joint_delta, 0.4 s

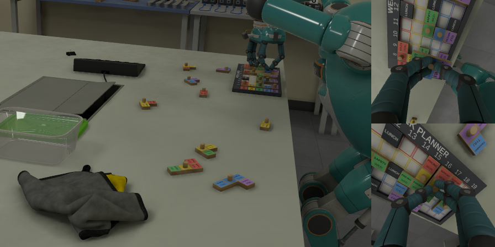R joints 114 118 -93 129 96 -73 85, 375 -410 53, 3 -2 -100, 65 -76 3, 2, tips 0 -9 146, 12 10 147, -12 9 147. L joints 137 5 -79 83 -78 85 -61, 320 -219 92, 0 0 -100, -97 -23 0, 2, tips 0 10 145, 12 -9 147, -12 -10 146. Torso joints 332. Base. Camera 355 1633 539, 13 -92 -36, -98 -17 7

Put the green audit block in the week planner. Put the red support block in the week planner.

R488502493514472524516498t500503499i500498499m500498499 L500500500500500500500498t500498499i500501499m500501500 B500500500
